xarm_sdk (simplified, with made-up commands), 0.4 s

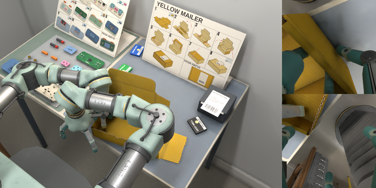R 363 66 95, 5 1 -100, -98 -18 -5, 134, tips 0 -75 147, 65 38 146, -65 37 146. L 492 85 20, -2 0 -100, -16 99 0, 35, tips 0 24 146, 23 -13 146, -22 -13 146. Base. Camera 24 -425 1015, 52 36 -78, 57 -82 0
right.set_servo_cartesian([363.1, 65.6, 95.2, -177.1, 0.0, -79.6])
right.set_gripper_position(803)
right.move_thumb(0.0, -75.1, 146.7)
right.move_index(65.3, 37.8, 146.3)
right.move_middle(-64.7, 37.5, 146.4)
left.set_servo_cartesian([491.6, 85.1, 20.5, 179.7, -0.9, -170.8])
left.set_gripper_position(207)
left.move_thumb(0.0, 24.3, 146.5)
left.move_index(23.0, -12.9, 146.1)
left.move_middle(-22.0, -12.8, 146.5)
base.move(0.0, 0.0, 0.0)

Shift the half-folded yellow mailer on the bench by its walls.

right.set_servo_cartesian([363.0, 65.6, 95.2, -177.0, 0.1, -79.6])
right.set_gripper_position(801)
right.move_thumb(0.0, -75.1, 146.2)
right.move_index(64.9, 37.7, 146.4)
right.move_middle(-65.3, 37.5, 146.1)
left.set_servo_cartesian([491.4, 86.7, 21.1, 179.7, -0.9, -170.7])
left.set_gripper_position(125)
left.move_thumb(0.0, 16.1, 146.6)
left.move_index(17.9, -10.3, 146.1)
left.move_middle(-15.6, -9.1, 146.5)
